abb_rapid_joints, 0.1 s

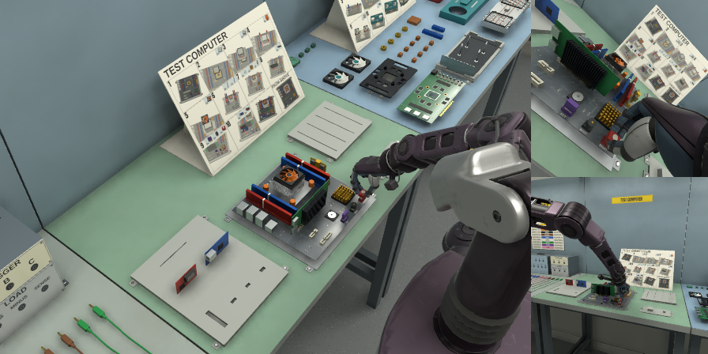R joints 54 80 -100 70 143 -13 -51, 406 -528 40, 0 1 -100, 100 -2 0, 10, tips 13 27 104, 20 49 105, 5 49 105, -9 35 47, -18 35 43. Torso joints 796. Base. Camera 43 357 1043, 41 -56 -72, -80 -60 0
MoveAbsJ [54.3,80.2,-100.2,69.8,143.3,-12.6,-51.2], vmax, fine, tool0;
g_MoveTo 9.8;
Set_thumb [12.8,26.8,104.5];
Set_index [19.9,49.1,105.4];
Set_middle [5.0,49.4,105.3];
Set_ring [-8.7,35.3,47.0];
Set_little [-18.2,35.0,42.7];
Set_torso [796.0];
Set_base [0.0,0.0,0.0];

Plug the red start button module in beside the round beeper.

MoveAbsJ [52.6,79.5,-98.9,68.9,144.9,-12.5,-52.9], vmax, fine, tool0;
g_MoveTo 0.0;
Set_thumb [15.0,46.4,97.4];
Set_index [18.2,38.9,101.8];
Set_middle [4.5,40.4,101.3];
Set_ring [-8.3,35.1,47.2];
Set_little [-17.9,35.1,42.6];
Set_base [0.0,-0.1,0.0];
